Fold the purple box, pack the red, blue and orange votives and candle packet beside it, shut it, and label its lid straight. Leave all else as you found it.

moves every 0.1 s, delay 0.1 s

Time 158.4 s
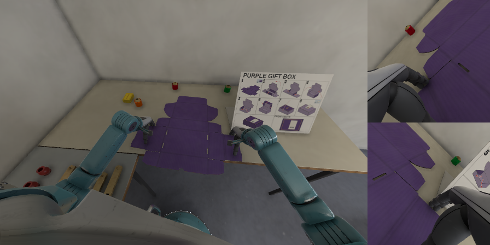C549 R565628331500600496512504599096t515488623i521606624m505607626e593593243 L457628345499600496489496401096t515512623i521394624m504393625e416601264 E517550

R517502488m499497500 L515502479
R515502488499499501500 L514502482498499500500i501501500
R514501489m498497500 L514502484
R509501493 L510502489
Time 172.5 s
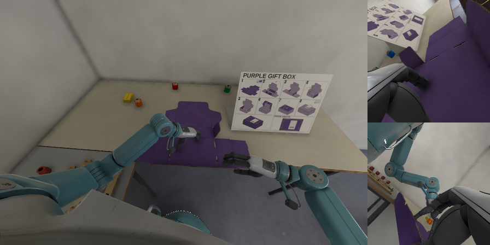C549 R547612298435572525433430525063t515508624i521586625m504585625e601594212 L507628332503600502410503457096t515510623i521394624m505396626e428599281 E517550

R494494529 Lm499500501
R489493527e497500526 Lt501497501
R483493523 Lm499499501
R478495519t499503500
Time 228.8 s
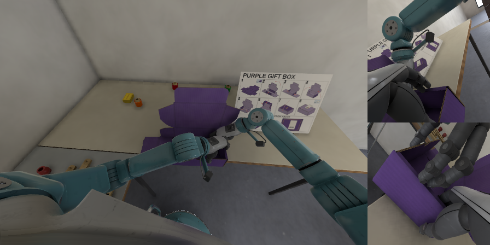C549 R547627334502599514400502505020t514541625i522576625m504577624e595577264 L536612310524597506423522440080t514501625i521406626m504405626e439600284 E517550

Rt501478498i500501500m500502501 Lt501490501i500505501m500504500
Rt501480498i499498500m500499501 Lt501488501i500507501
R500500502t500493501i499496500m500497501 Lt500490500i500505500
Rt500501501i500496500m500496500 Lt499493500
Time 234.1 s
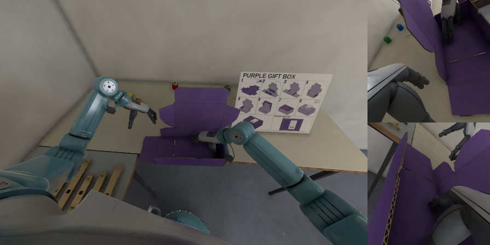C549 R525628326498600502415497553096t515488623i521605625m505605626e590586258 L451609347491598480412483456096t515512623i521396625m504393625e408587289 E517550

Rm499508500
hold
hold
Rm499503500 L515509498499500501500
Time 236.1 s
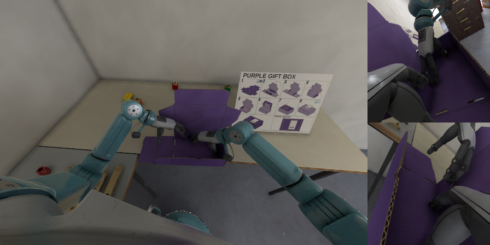C549 R525629326498600502415497552096t515487623i521605625m504610625e590586258 L485612332513599494404511473096t515512623i521394624m504394626e420598278 E517550

Rm501488503 L472470498506498500500
Rm501487503 L466475501504499500500
Rt500506502m500486502 L465477503503499499500
L469481508503499499500
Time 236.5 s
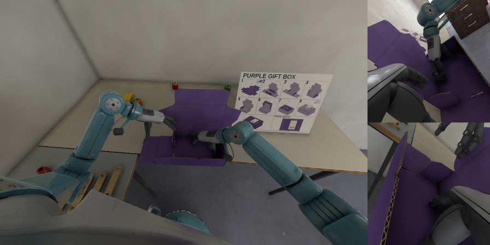C549 R525629327498600502415497553096t515487623i521605625m504610625e590586258 L472600332513599502405513472096t515512623i521394624m504393625e410594277 E517550

Rm501486502 L476486514503500500500e491493506
Rt501507502m501486502 L487491523
Rm501486502 L496496524499500501500
L498503498496501504500
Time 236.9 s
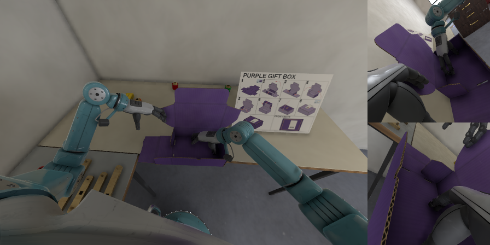C549 R525629326498600502415497553096t515487623i521605625m504607625e590586258 L465596339513599504405514472096t515512623i521394624m505394625e409591282 E517550

L497509466493503507500
L496511449492503509500e481498479
L497511446491503510500e476493480
L497511446491504510500e472488482
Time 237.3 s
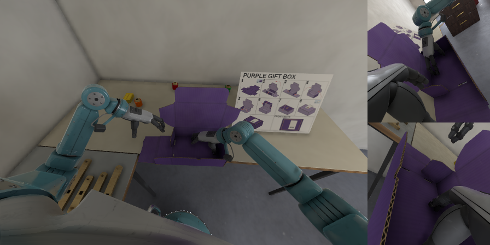C549 R525629327498600502415497553096t515488623i521605625m504606625e590586258 L464600321501600493403499475096t515512623i521394624m504393625e402590276 E517550

L497512447491504509500e474486484
Rt500506502 L496515453491504509500
Rt500507502m501487503 L496519463491504509500
L498525479494503507500
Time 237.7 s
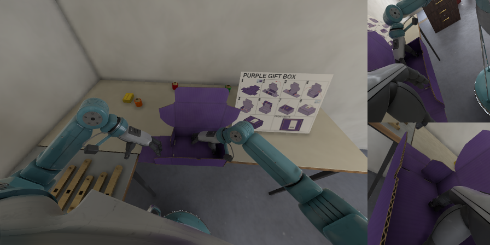C549 R525628327498600502415497553096t515488623i521605625m504606625e590586258 L461606301487597481403483482096t515512623i521394624m504393625e394586269 E517550

L499528495498502504500
L502520513
Rm501488502 L505509527
L512502533500500499500e519507523
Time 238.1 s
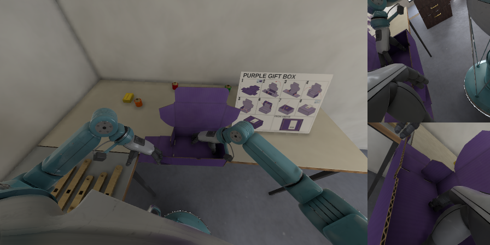C549 R525628327498600502415497553096t515489624i521605625m504606626e590586258 L462613303483596480403480484096t515512623i521394624m505394625e394587268 E517550

Rt501505501 L519502530500499497500
Rt501504501 L525502526501500496500
L528503521501500496500
L530504514501500495500m499499499
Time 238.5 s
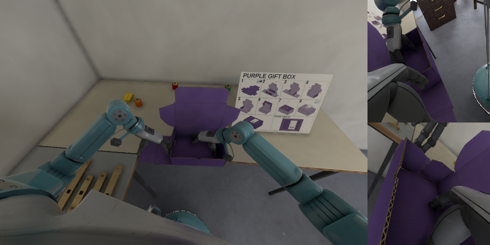C549 R525629327498600502415497553096t515489623i521605625m504606626e590586258 L471615315487597480403484484096t515512623i521394624m504394626e405591279 E517550

Rt500504501 L531504505501499495500
L529503492501500496500
Rm501489501 L525502483501500496500i501498500
L515502486
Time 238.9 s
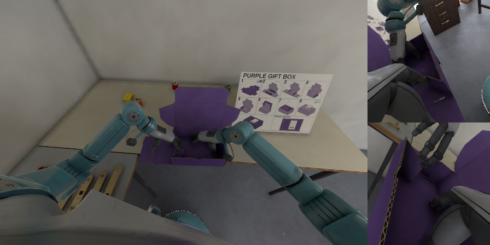C549 R525629327498600502415497553096t515489623i521605625m504606626e590586258 L482616314493598481402489484096t515512623i520396624m504393625e411593280 E517550

Rt500505500 Li501498499
Rm500489501
Rm500490502 L500500500
Rt501504501m500491502
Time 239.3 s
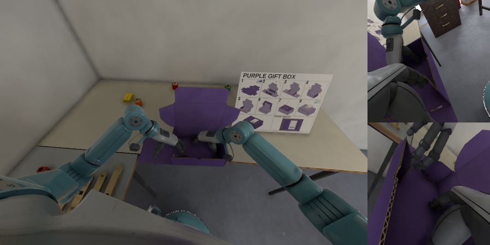C549 R525629327498600502415497553096t515490623i521605625m504604625e590586258 L485616312494598482402491483096t515512623i521394624m504393625e413595279 E517550

Rm500492502
Rt501503501 Li501500500
Rm500493502 Li501502500
Rm500494502 Li500503501
Li500505502
Rm500495502 Li500508503
Li500507502
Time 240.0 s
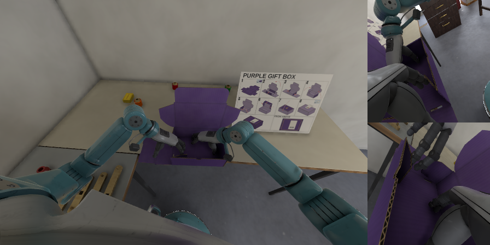C549 R525628327498600502415497552096t515490623i521605625m504604626e590586258 L485616312494598482402491483096t515512623i521399625m504393625e412595279 E517550

Rt501502500m500496501 Li500505501
Li500503500
Rm500497501
Li500502501
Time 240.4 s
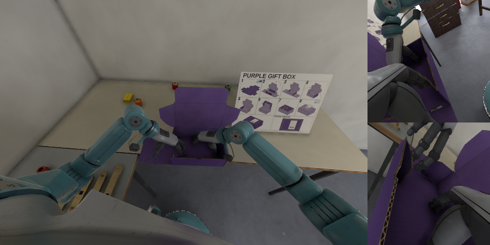C549 R525629327498600502415497552096t515491623i521605625m504604625e590586258 L485616312494598482402491483096t515512623i521404626m504393625e412595279 E517550

Li500503501
Rm500497501
Rm500498501 Li501500500
hold
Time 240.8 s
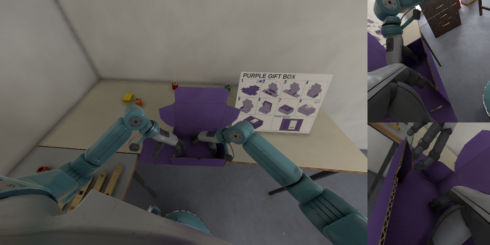C549 R525629326498600502415497552096t515491623i521605625m504605625e590586258 L485616312494598482402491483096t515512623i520406627m504393625e412595279 E517550

Li501498499
Rm500499502 Li501498499
hold
Rm500499501 Li500498500
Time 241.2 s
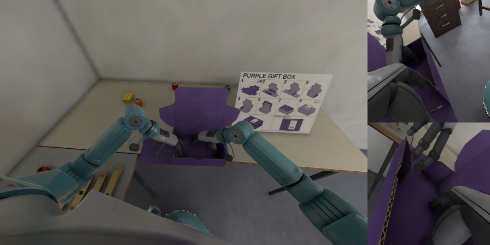C549 R525628327498600502415497553096t515491623i521605625m504605626e590586258 L485616312494598482402491483096t515512623i521405626m504393625e412595279 E517550

Rm500500501
hold
Li500501500
Rm500501501
hold
Rt502501501 Li500501501m501502500
Rm500501500 L496492498504498497500t500494501i500504500m501507500
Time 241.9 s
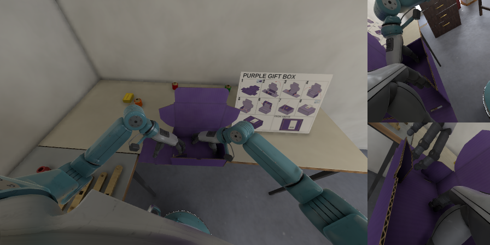C549 R525628327498600502415497553096t515491623i521605625m504605626e590586258 L485616312494598482402491483096t515512623i521405626m504393625e412595279 E517550

Rt502501500m500502500 L491478493509494493500t500489501i500508499m500513500e484500481
Rm499502500 L488474491511492490500t500487501i501506498m500513500
L488480494510492488500t500487501i501505499m500513501
Rm499502501 L489487501509492487500t500493500m500506500
